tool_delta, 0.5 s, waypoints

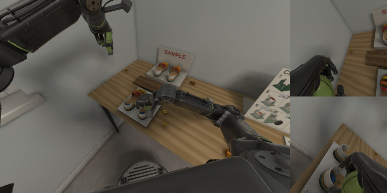R -12 474 304, -1 100 1, -84 -2 54, 30, tips 17 15 124, 16 76 125, 6 45 63, -10 43 56, -22 41 51. L -154 204 450, 0 100 0, 19 0 -98, 16, tips 17 -25 106, 17 -69 107, 6 -44 74, -10 -40 66, -21 -39 59. Base. Head -11 49. Camera 535, 0 75 66, 100 0 0

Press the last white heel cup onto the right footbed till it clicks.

R500500502500500500509t500493500i501508500m500500503r500499501l500500502 L500500500500500500501t499500500i500500500m500500500r500500500l500500500 B500500500
